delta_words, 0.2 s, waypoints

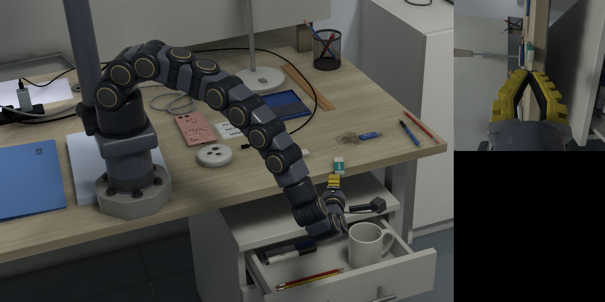R 170 898 1315, 15 9 98, -1 100 -9, 0. Camera 1170, -4 52 85, 100 7 0

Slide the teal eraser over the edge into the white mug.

R right 1 down 1 away 6 tipaway 0 open 32
